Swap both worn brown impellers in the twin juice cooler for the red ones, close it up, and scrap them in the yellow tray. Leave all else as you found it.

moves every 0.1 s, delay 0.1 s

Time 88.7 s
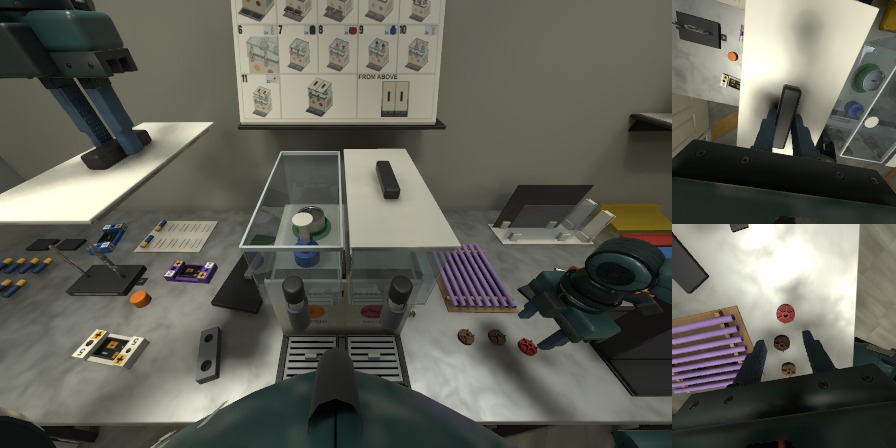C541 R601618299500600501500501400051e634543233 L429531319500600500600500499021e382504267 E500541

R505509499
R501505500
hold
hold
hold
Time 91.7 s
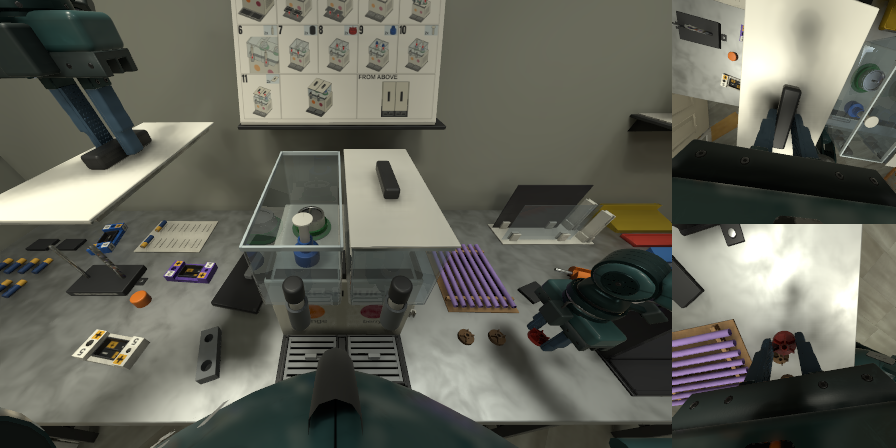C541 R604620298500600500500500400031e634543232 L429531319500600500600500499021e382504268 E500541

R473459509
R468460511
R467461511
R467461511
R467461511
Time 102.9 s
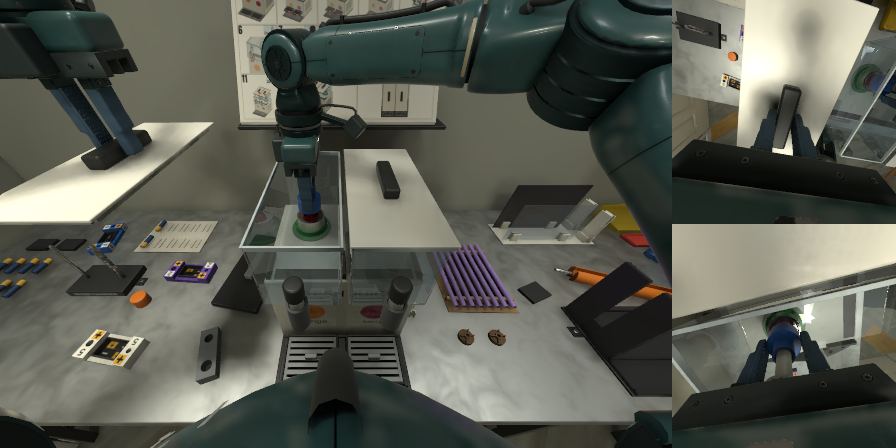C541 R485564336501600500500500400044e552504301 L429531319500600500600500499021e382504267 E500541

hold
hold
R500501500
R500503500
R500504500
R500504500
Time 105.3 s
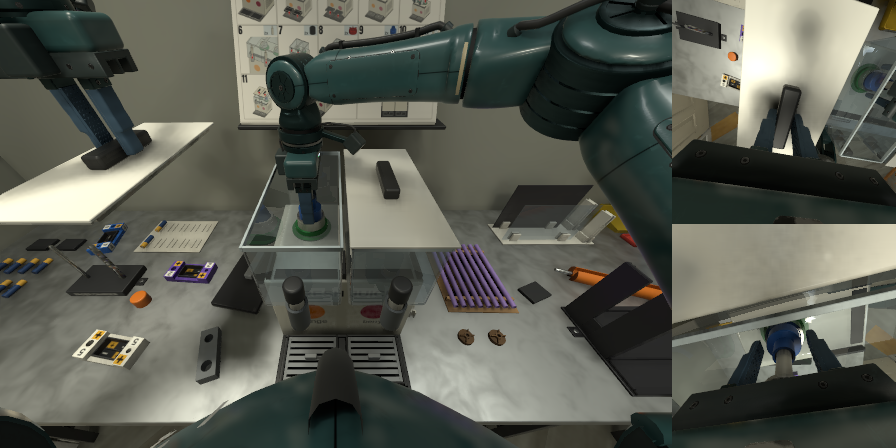C541 R485570336501600500500500400060e552507303 L429531319500600500600500499021e382504267 E500541

R500479500
R500465499e498484491
R500454499
R500448499
R499448499
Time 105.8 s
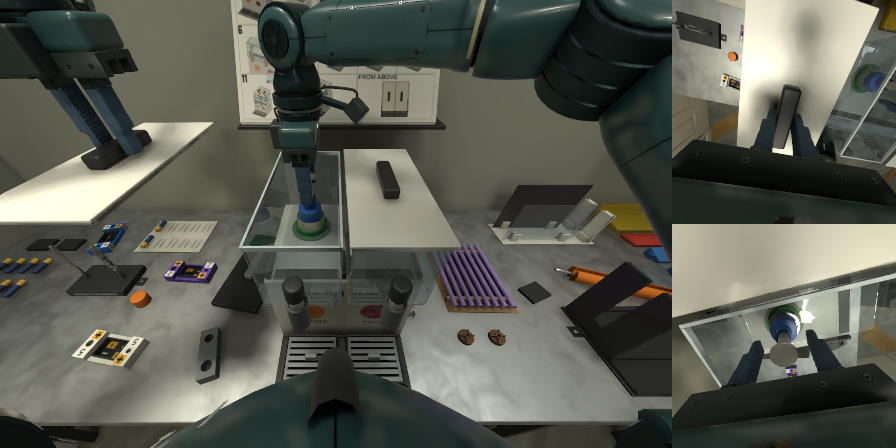C541 R485556336501600500500500400060e551501300 L429531319500600500600500499021e382504267 E500541

R503455499500500501490
R509467497
R519479494500500501500e518487492 L507499501
R530490490500499503500 L518499502
R540497487500499504500 L531499503
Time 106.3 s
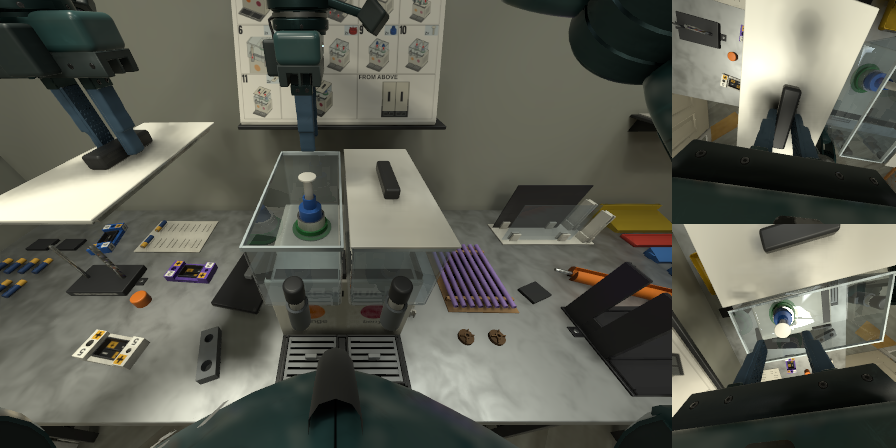C541 R489534335499600500500500400050e552494295 L430531320500600500600500499021e383504268 E500541

R546500486499500505500 L543499504
R549501485499500505500 L548500504e527484519
R549502484499499505500 L549500504e530484518
R549504483499499505500e554509480 L550499504e533485519
R548507484499499504500e550512478 L549499504e535487519
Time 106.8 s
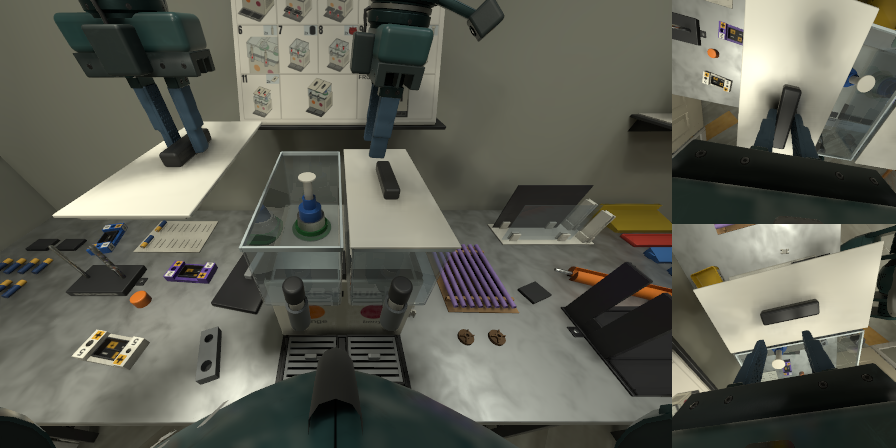C541 R514534327490599500502500400050e583494289 L453531322500600500600500499021e395497277 E500541

R547513485499499504500e548518478 L549499505e537489518
R544519486499499504500e545523478 L548500505e538491516
R541525487499499505500e542527477 L542502503e534493513
R539531488499499506500e540530475 L533505503
R535535489500499506500 L521511502
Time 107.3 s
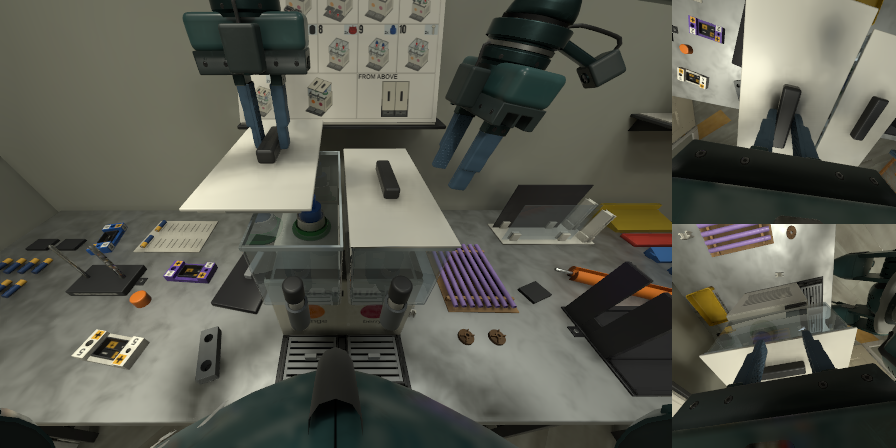C541 R540542319481598499503500400050e610505276 L479531324500600500600500499021e415491287 E500541

R530539490500499505500 L510520501
R528542490499499504500 L503523501
R527542491499499504500 L500518500
R527543491500499505500 L500512500
R527543491500499505500 L500509500500500501500
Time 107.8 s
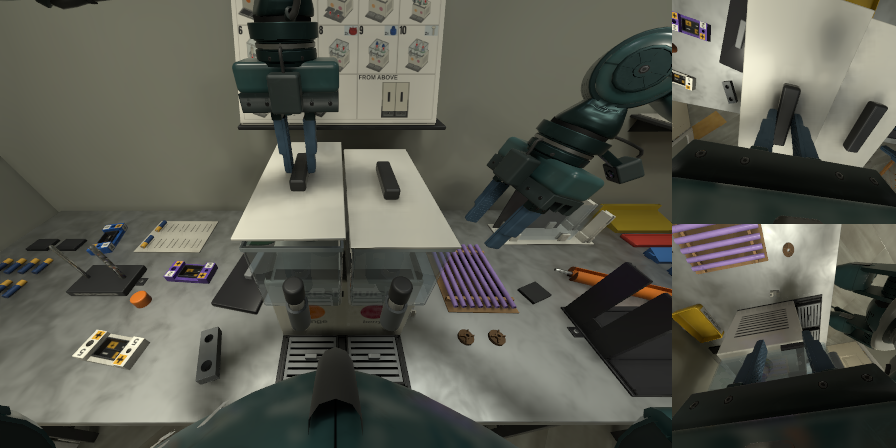C541 R557564313471596498505500400050e626524262 L485541325500600500600500499021e419494290 E500541

R527543491500499505500 L500508500
R527543491499499505500 L500508500
R527542491499499504500 L499507500
R527542492500500504500
R527543492500500505500
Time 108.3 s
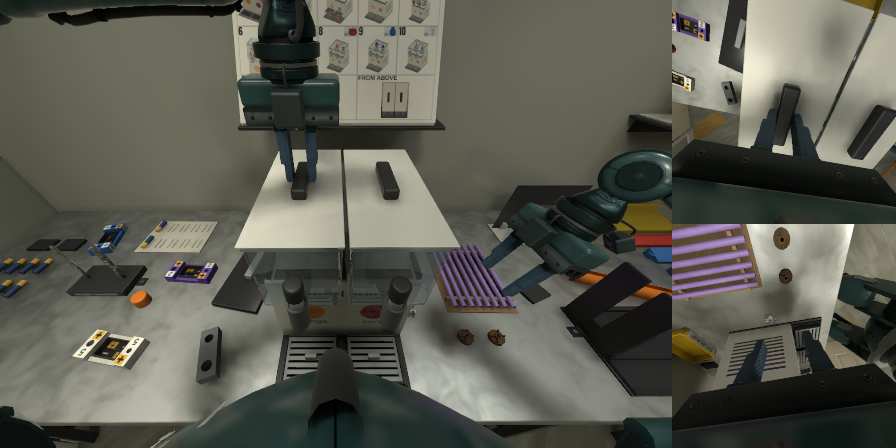C541 R572588308462592497507499400050e632537246 L485544325499600501600501499021e418495291 E500541

R527543492500499505500
R526542492500499504500
R525541492500499505500
R520536494
R512528497500500501500
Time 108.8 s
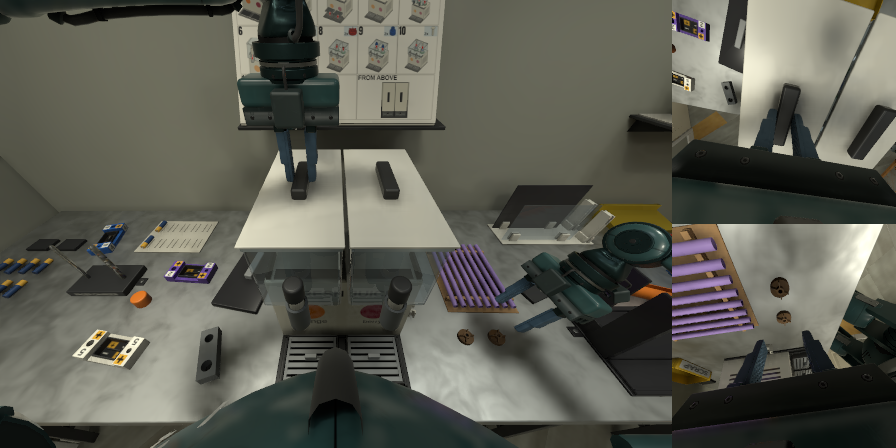C541 R587612303453588496509500400050e633542237 L485544325499600501600501499021e418495291 E500541

R505518499
hold
hold
hold
hold
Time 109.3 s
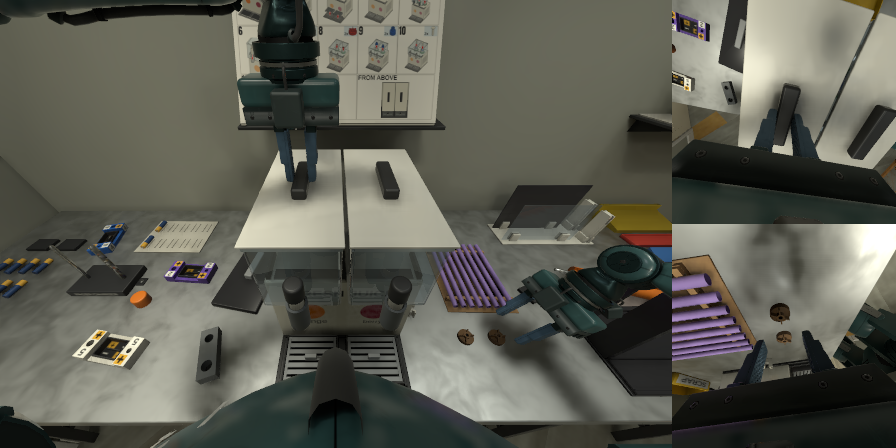C541 R590621302452588496509500400050e633542238 L485544325499600501600501499021e418495291 E500541

R500500500
hold
hold
L500500501
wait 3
R498513500 L500500500500500500519
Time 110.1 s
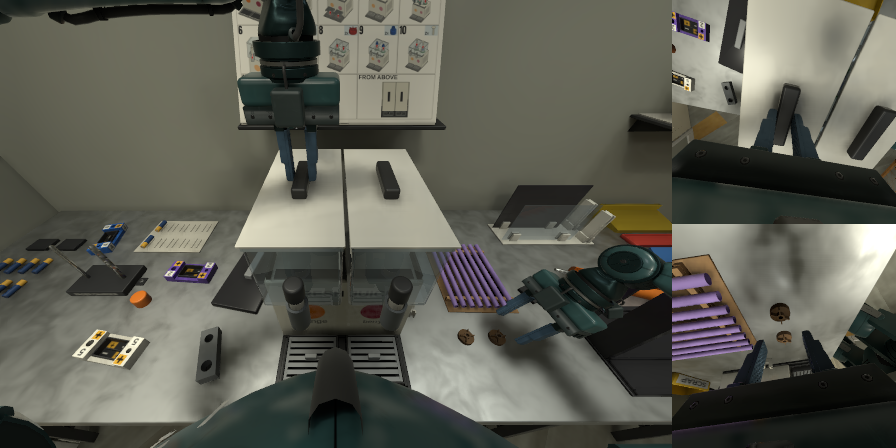C541 R590620302452588496509500400050e633542237 L485544325499600501600501499021e419495291 E500541

R497525500
R498526500
R500521500
R500515499
R500510500
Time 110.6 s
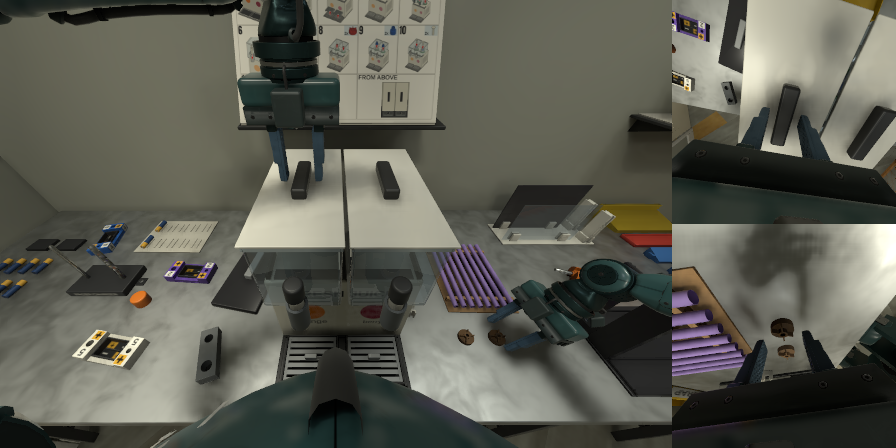C541 R590631302452588496509500400050e633543243 L485544325499600501600501499040e419495291 E500541

hold
R500501500
R500500500500500500460
R500500500500500500460
R500500500500500500460
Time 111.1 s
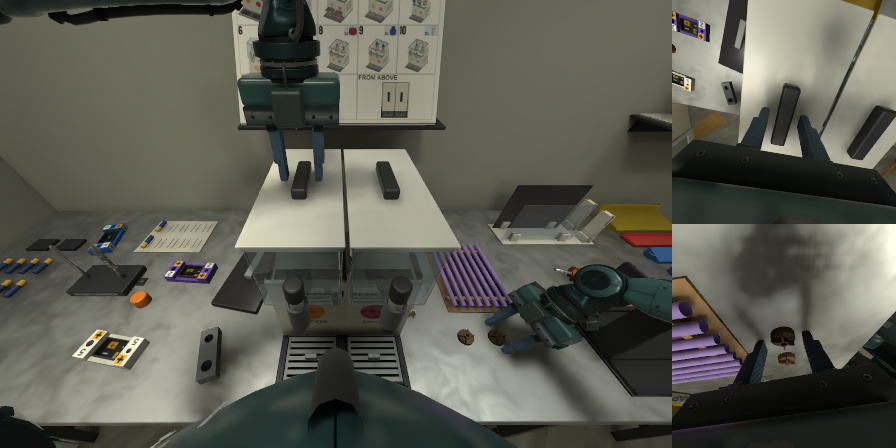C541 R590633302452588496509500400046e633543244 L485544325499600501600501499040e419495291 E500541

R500500500500500500463
hold
hold
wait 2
R500485500 L500490499
R500468501 L499479499
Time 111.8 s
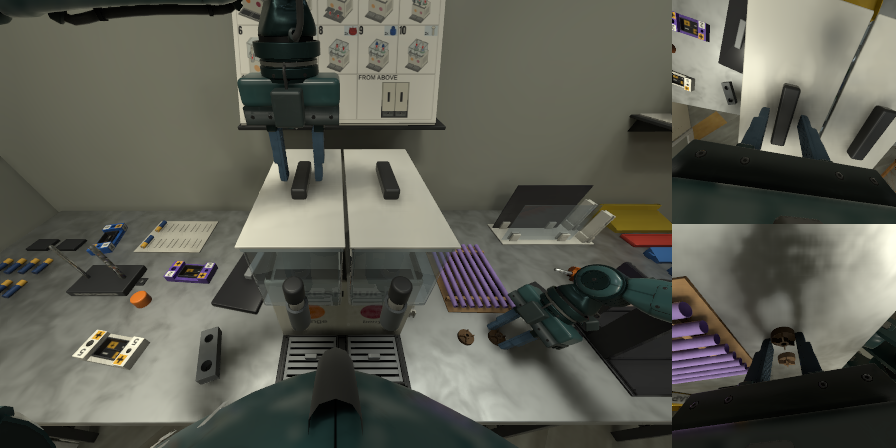C541 R590633302452588496509500400032e633543244 L485544325499600501600501499040e419495291 E500541

R501457505500502500500 L495474498
R501453512500503501500 L490475497
R503454520499505501500 L481482496
R504455527499508501500 L471489494e476498487
R504455530500509502500 L461496491e467502483
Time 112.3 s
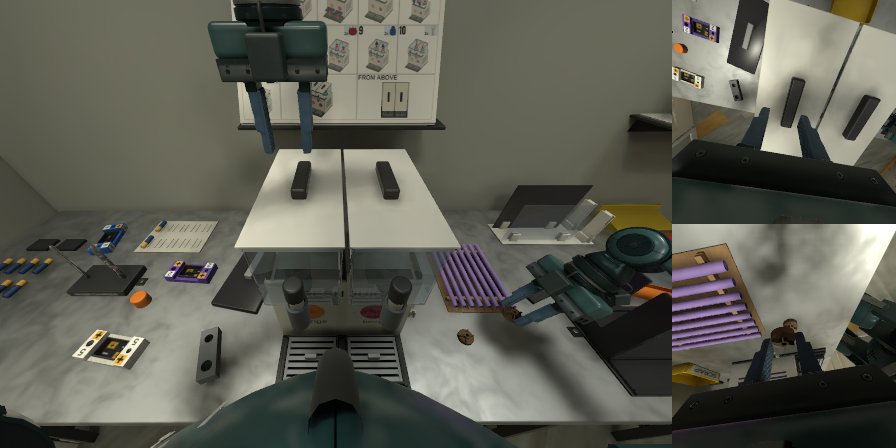C541 R590611307451587498504500400032e633542238 L481532324499600501600501499040e416492288 E500541

R505456530500509502500 L454499489e461507481
R505457529500508501500 L452500489e461510480
R504459528500508501500 L452500490e463512479
R504467523500507501500 L452500490e465514478
R503476517500505500500 L452500489e468516477
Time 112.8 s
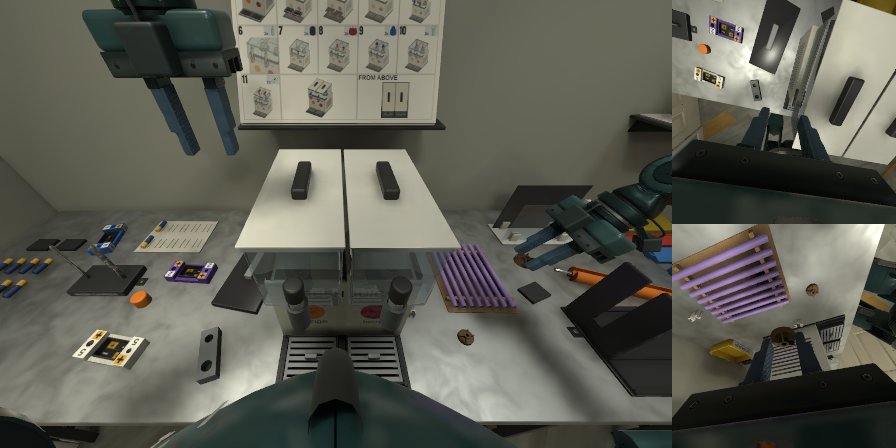C541 R593587324449586506487500401032e633539246 L456531318500600501600500499040e396496277 E500541

R501488508 L454499489e471516477
R500497502 L456499490e474517478
L465500493501500501500e481513482
R501500500 L476500495e488507486
L489500497e495501492
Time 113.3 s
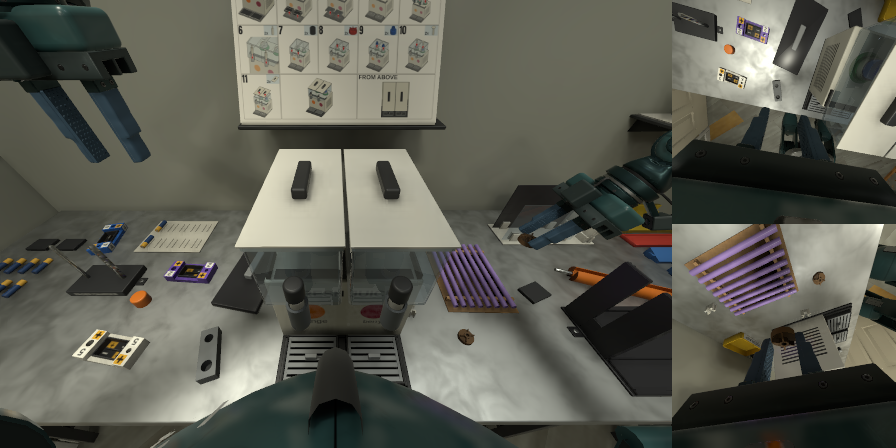C541 R594580328450586508483500402032e632537249 L432531313500600501600500499040e381504265 E500541

L497500500
hold
hold
hold
R500504500e500502499 L500504500e500504500
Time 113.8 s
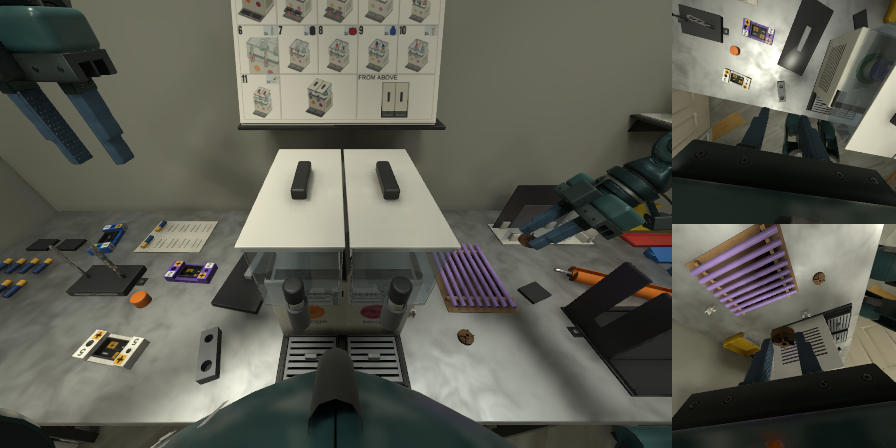C541 R594580328450586508483500402032e632537249 L429531312499600501600501499040e379505263 E500541

R500512500e500509499 L501511500e500511500
R499519500e500517499 L500519500e500518500
R500524500e500521499 L500524500e499522500
R500525501e500521499 L500525500e499523500
R500522501e500521499 L500523500e499522500
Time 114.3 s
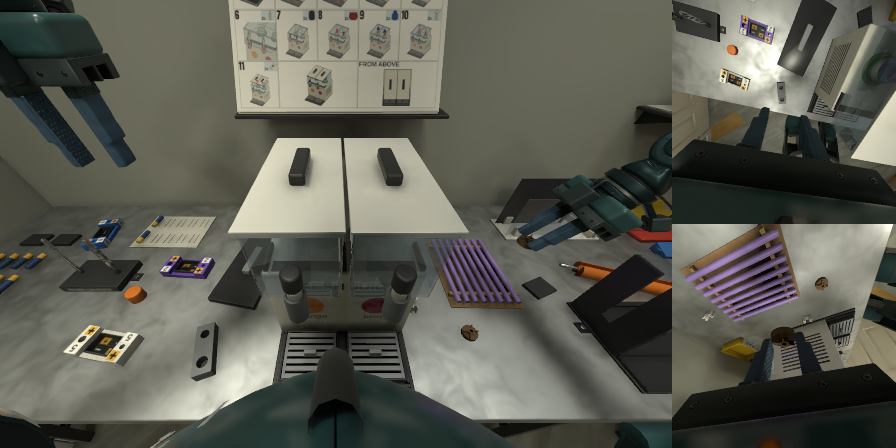C541 R594581328450586508483500401032e632537249 L429532312499600501600501499040e379505263 E500541

R500520500e500521499 L500520500e500520500
R500520499e500520499 L500519500e500519500
R500519500e500519499 L500519500e500519500
R500518500e500519499 L500519500e500519500
R500518500e500519499 L500518500e500519500
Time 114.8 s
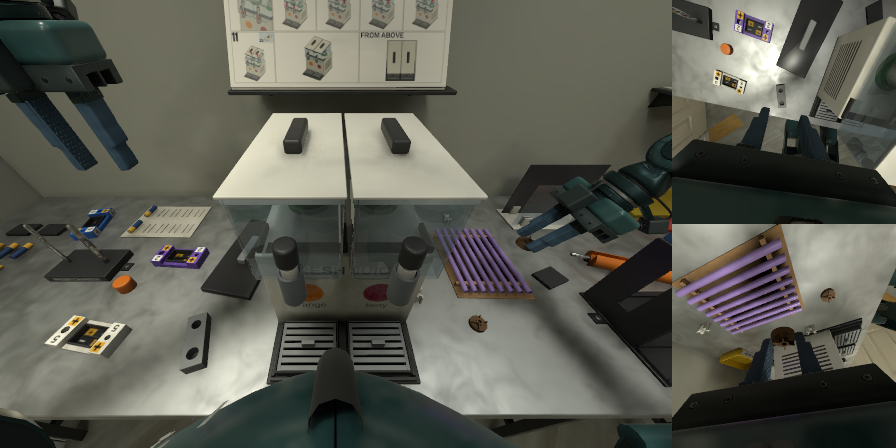C541 R594582328450586509483500402032e632537249 L429533312499600501600501499040e379506263 E500541

R500515500e500518500 L500514500e501517500
Re500513500 L500508500e502511500
R500501500
R500500500
hold
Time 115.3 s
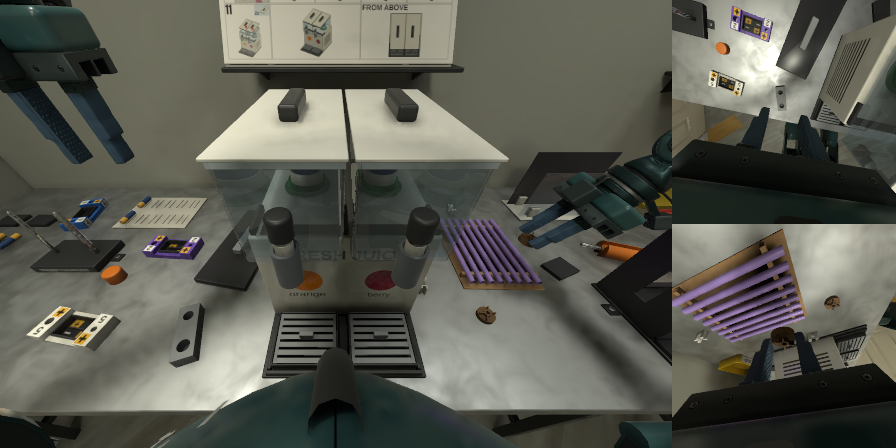C541 R594580328450586509483500402032e632536249 L429530312499600501600501499040e380505263 E500541

L500501500
hold
B499499505
B497497518
B494493534
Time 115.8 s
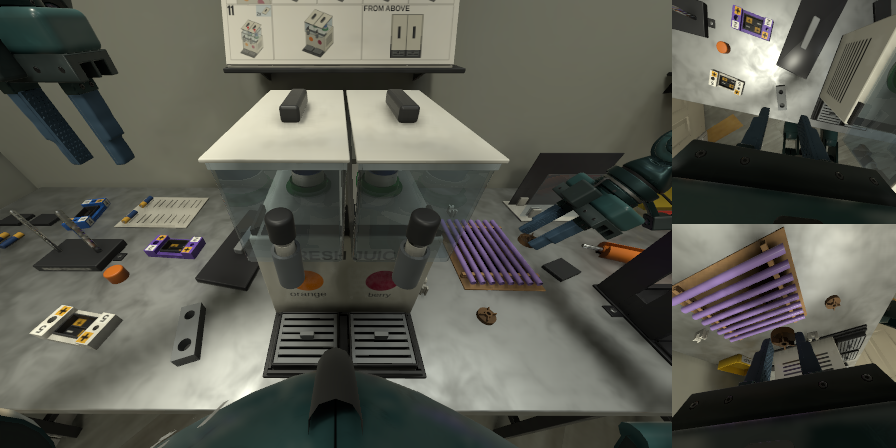C541 R594580328450586509483500402032e632536248 L429531312499600501600501499040e380505264 E500541

B491490548
B489489558
B488488565
B488486569
B488486567
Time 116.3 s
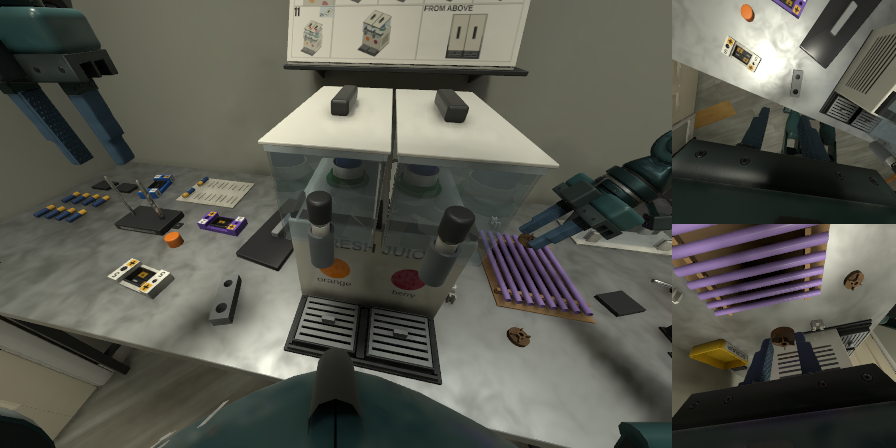C541 R594580328450586508483499402032e632536246 L429531312499600501600501499040e380505267 E500541

B489488561
B491490551
B493493539
R500501500501500501500 B496496524
R500500500 L500500500
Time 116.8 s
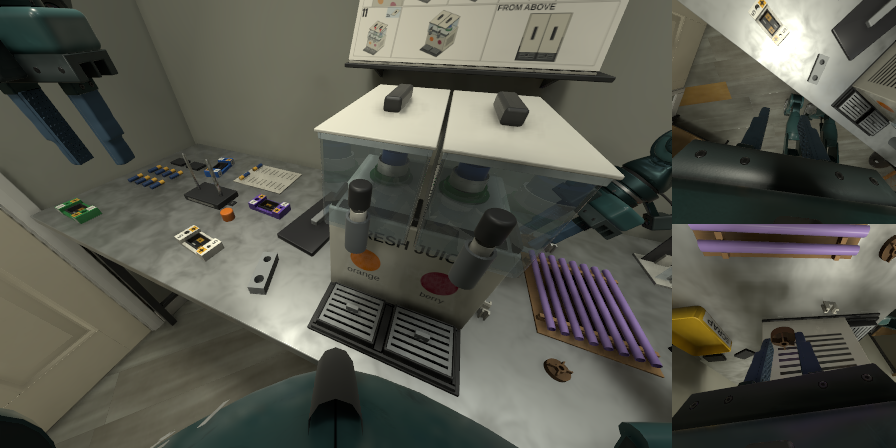C541 R594580328450586509483500401032e632536248 L429531312499600501600501499040e380505264 E500541

hold
hold
hold
R501500502
R504501514500501500500
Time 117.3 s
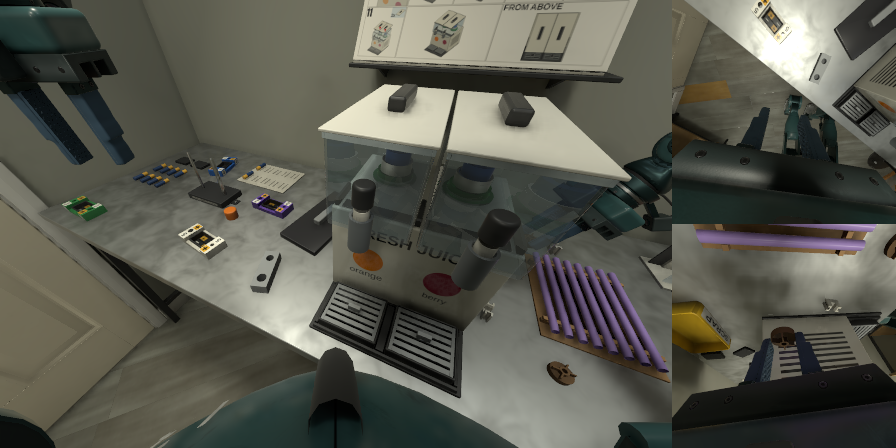C541 R594580328449586509483500402032e632537248 L429531312499600501600501499040e379505263 E500541

R506502528500503500500
R503505539500504500500
R499507545501505500500
R495509547501506501500
R493510548501508501500
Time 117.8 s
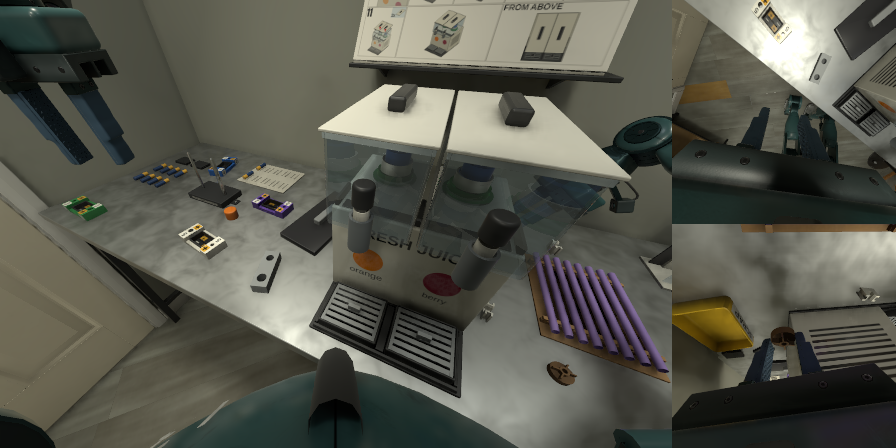C541 R595583347449585512476500403032e628534262 L429531312499600501600501499040e379505263 E500541

R491511547501508500500e477497540
R490511547501507500500e473500540
R490509548501507500500
R490511546501506500500
R491513540501505500500
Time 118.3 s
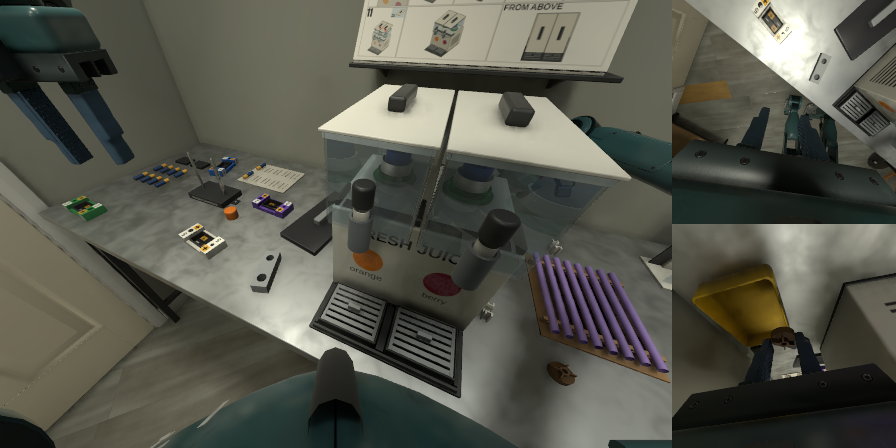C541 R590589373450584519464500407032e613535285 L429531312499600501600501499040e379505263 E500541

R492516532501505500500
R495522521
R498526510
R500523504
R500518501
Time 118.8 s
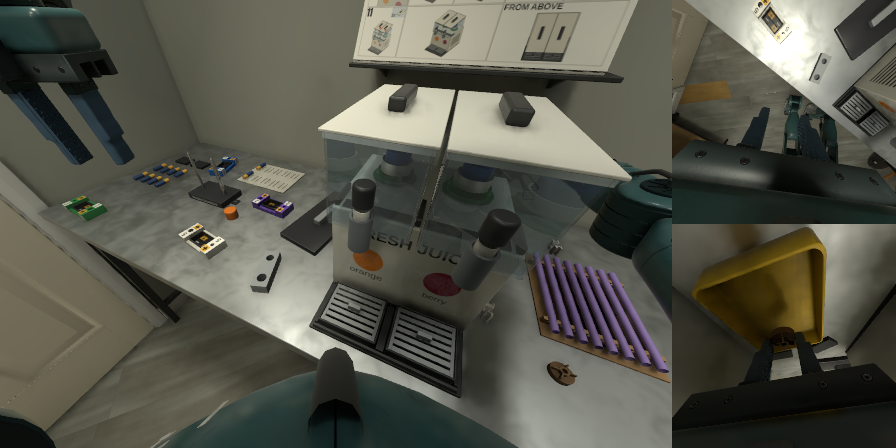C541 R587600385451584522459500409032e594544300 L429531312499600501600501499040e379505263 E500541

R500514500
R501511500
R500506500
hold
hold
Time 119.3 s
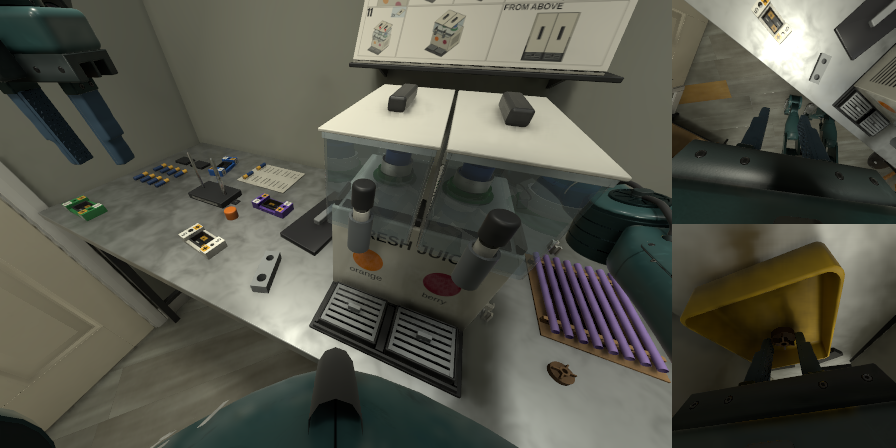C541 R587606385451584522459500409032e590549302 L429531312499600501600501499040e379505263 E500541

R500500500
R500500500500500500510
hold
hold
hold
R500498500
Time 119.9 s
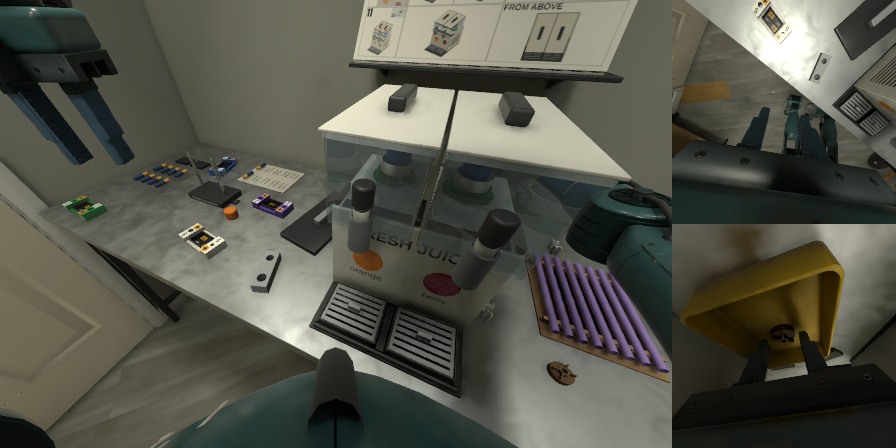C541 R587606385451584522459500409042e590549302 L429531312499600501600501499040e379505263 E500541

R500486500
R501473499
R502470495
R504473490500500500509e525479485 Le500500500
R509482481
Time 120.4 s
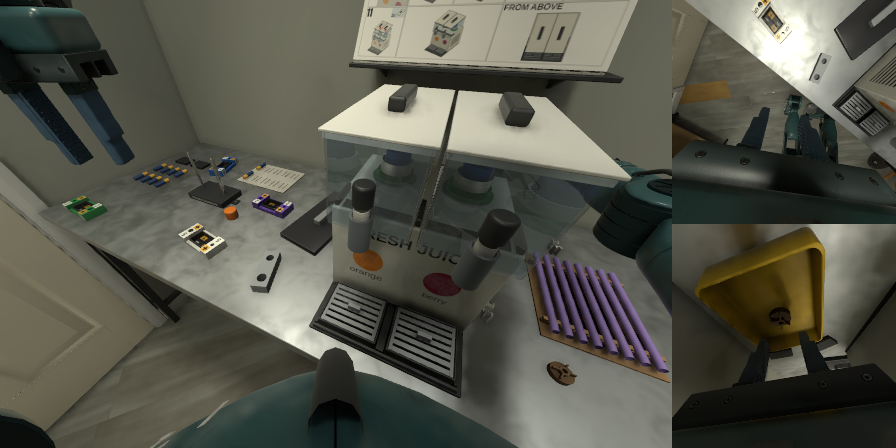C541 R587597384451584523459500409042e597543299 L429531312499600501600501499040e380505263 E500541

R512491471499498500500
R514497461499497500500
R514500455499497500500
R513501451e535495454
R510501449500497500500
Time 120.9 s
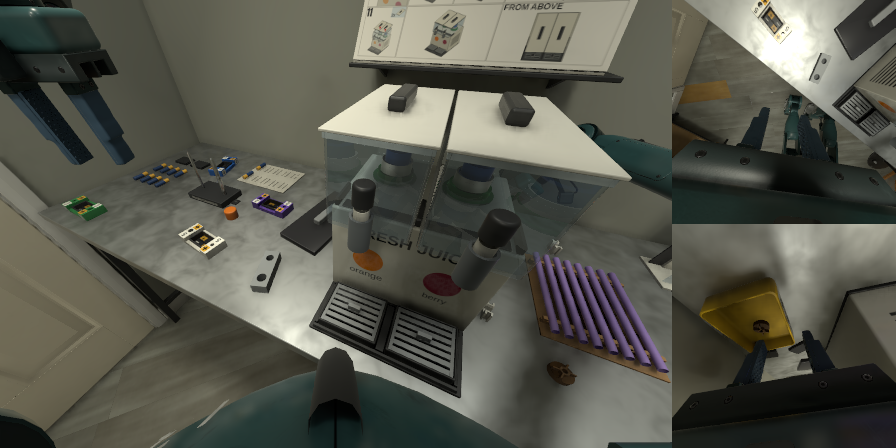C541 R594591367451585521462500408051e617537281 L429531312499600501600501499040e379505263 E500541

R506501449499496499500
R503501450499496499500
R501500449499496499500
R499500450499496499500
R496501449499497500500
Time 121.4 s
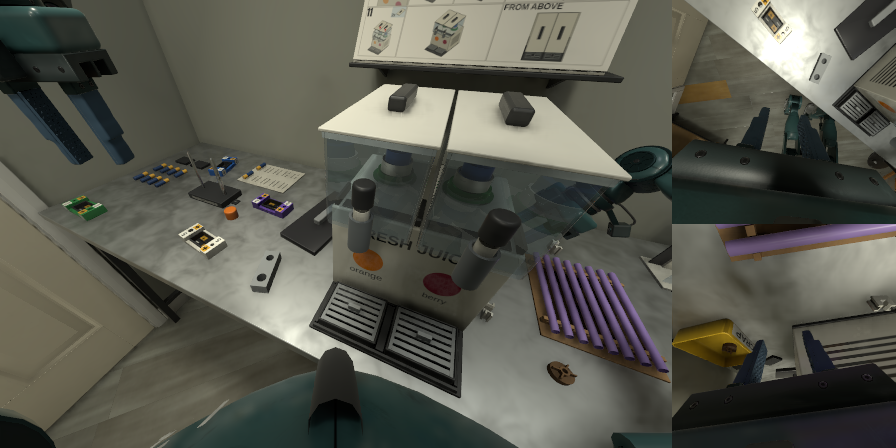C541 R597591339451586518467501406051e631537254 L429531312499600501600501499040e379505263 E500541

R495500449499497500500
R495500450499497499500
R495500450499497499500
R495500450499496499500e496514455
R496501449499496500500
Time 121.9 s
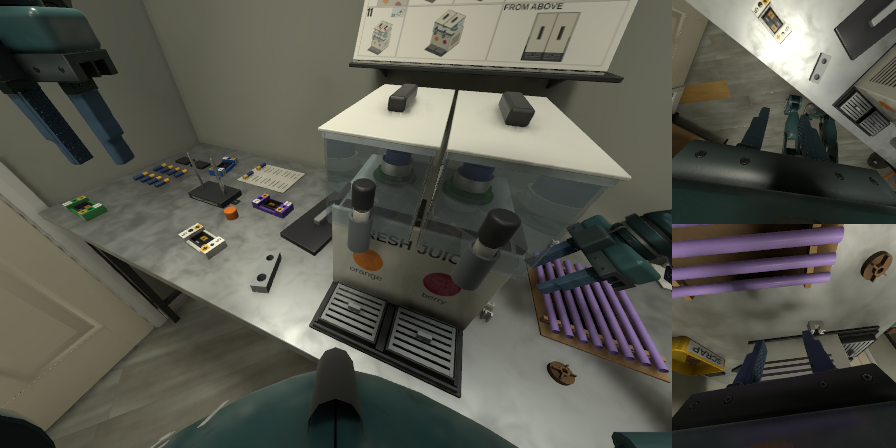C541 R595591311452586515471501404051e633542228 L429531312499600501600501499040e379505263 E500541

R496501450499497500500
R496501450499497499500
R496501455499497499500e484511460
R497504463499497500500
R498508477499498500500
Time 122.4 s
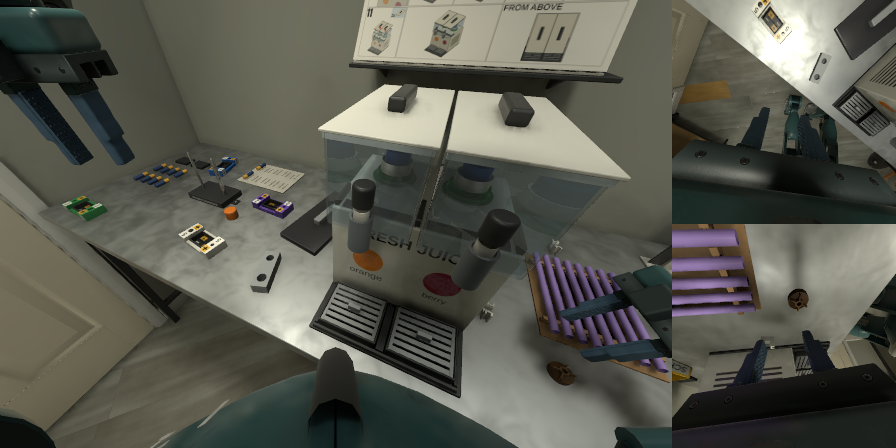C541 R592591284453587512476501403051e627550203 L429531312499600501600501499040e379505263 E500541

R500511491
R500507498
hold
hold
hold
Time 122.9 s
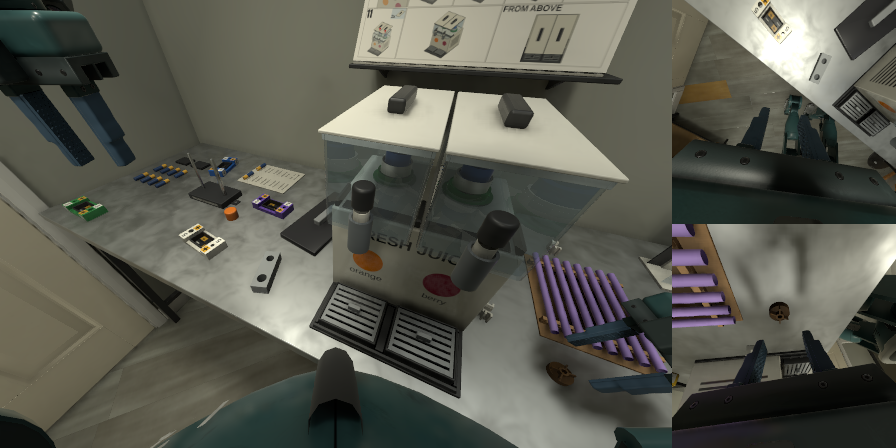C541 R591595278453587511478500402051e624551197 L429531312499600501600501499040e379505263 E500541

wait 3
R499514501
R498526501e501500502
R499526501e501501502
R500520500e500502502
R500515500
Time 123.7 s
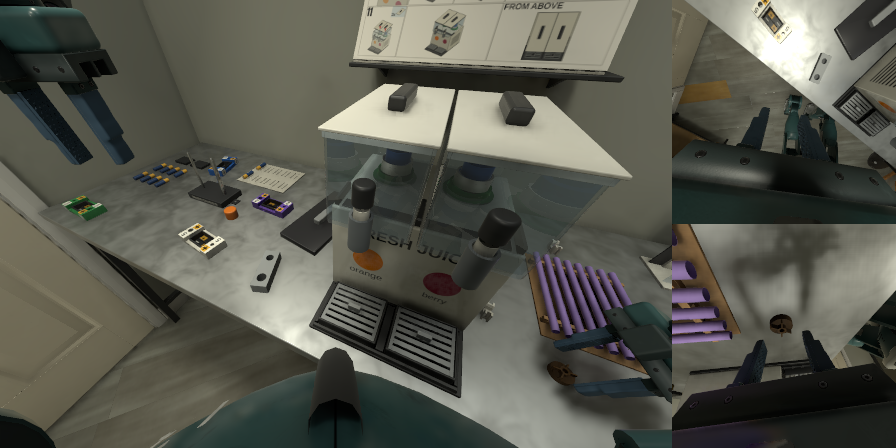C541 R591603278453587510478500402051e624550198 L429531312499600501600501499040e379505263 E500541

R500510500
hold
hold
R500500500500500500460
R500500500500500500460
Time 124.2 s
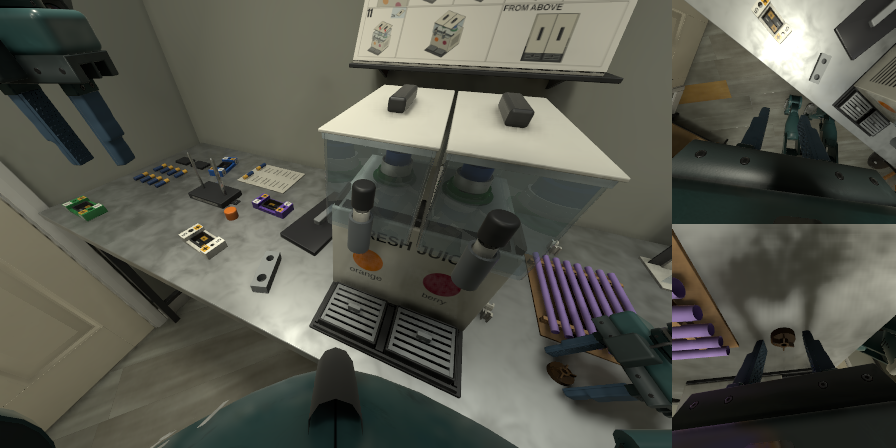C541 R591608278453587511478500402051e625551198 L429531312499600501600501499040e379505263 E500541

R500500500500500500460
R500500500500500500462
hold
hold
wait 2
R500486500
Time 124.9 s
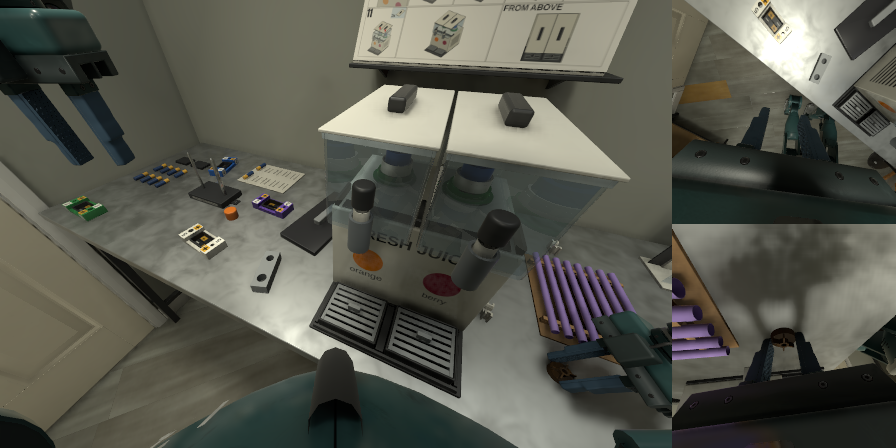C541 R591608278453587511478500402031e625551198 L429531312499600501600501499040e379505263 E500541

R501473502
R501472507
R502477515e507502516
R505485528500502501500
R506493538500504501500
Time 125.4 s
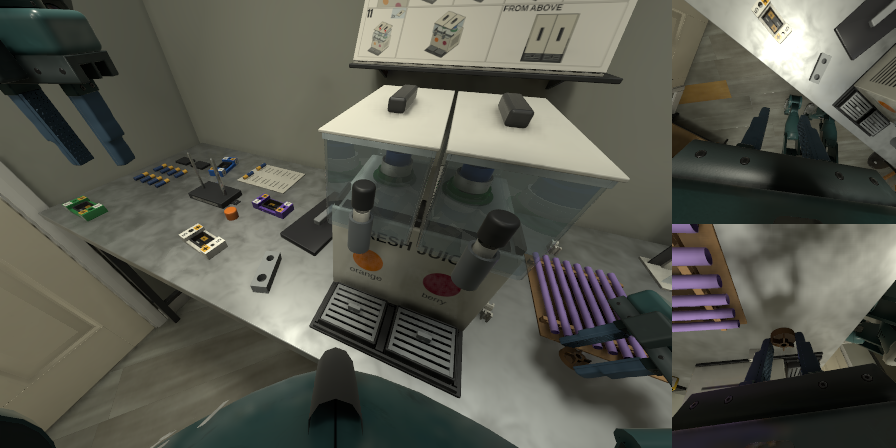C541 R592597282453588511478500402031e626551201 L429531312499600501600501499040e379505263 E500541

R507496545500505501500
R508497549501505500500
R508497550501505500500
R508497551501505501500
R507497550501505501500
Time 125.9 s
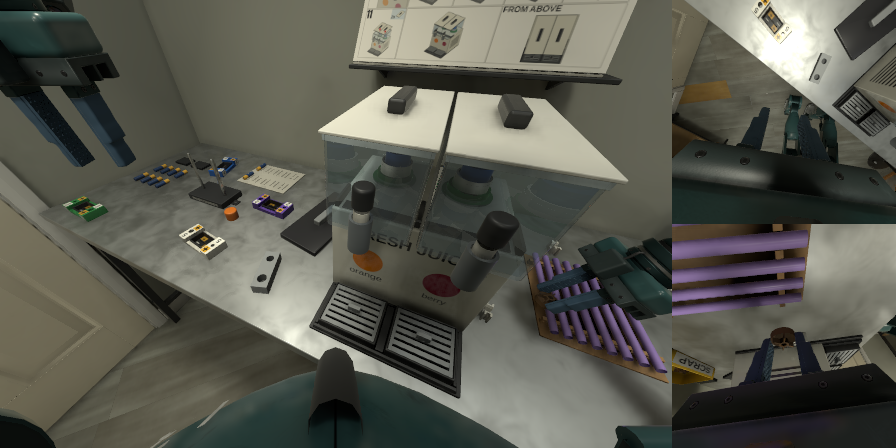C541 R595594306452587515470500405031e633544224 L429531312499600501600501499040e379505263 E500541

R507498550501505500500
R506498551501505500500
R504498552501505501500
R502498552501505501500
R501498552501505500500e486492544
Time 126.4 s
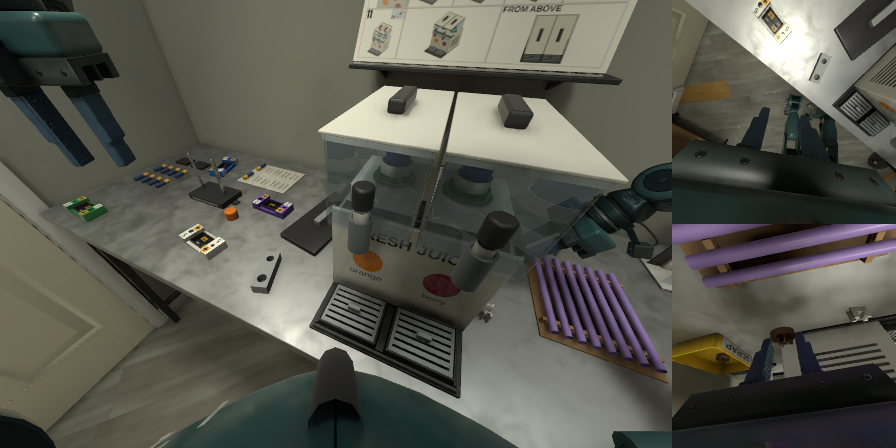C541 R598593335452585519462499408031e632539249 L429531312499600501600501499040e379505263 E500541

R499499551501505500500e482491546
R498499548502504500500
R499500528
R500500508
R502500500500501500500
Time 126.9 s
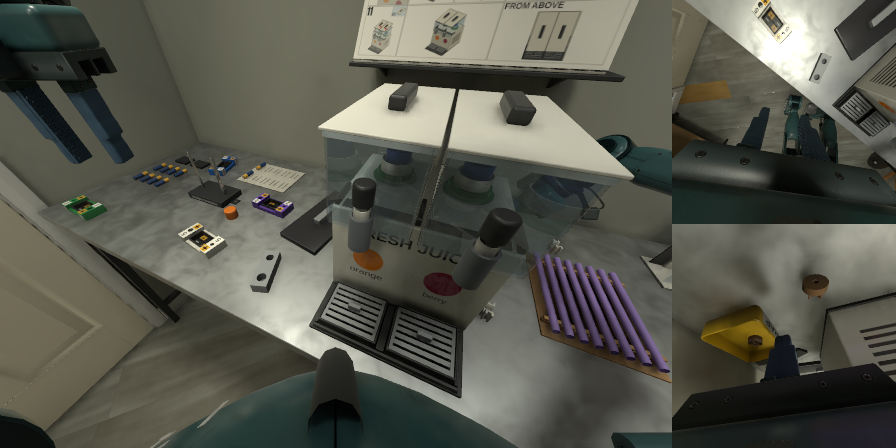C541 R597592359452585524456500410000e623535271 L429530312499600501600501499040e380505263 E500541

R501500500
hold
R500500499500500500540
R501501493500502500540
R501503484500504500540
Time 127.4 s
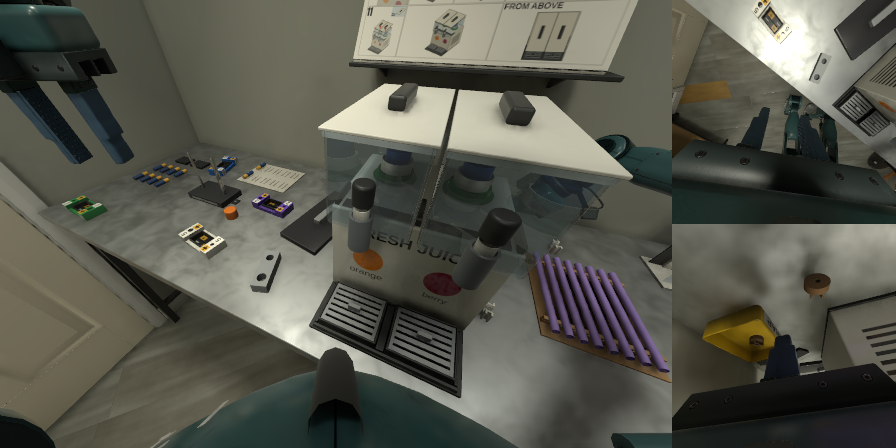C541 R598592359453585524455500411002e623535271 L429530312499600501600501499040e380505263 E500541

R501505475500506501540
R501505468501507501534
R501504472501506501500
R501504479500505501500
R501503488
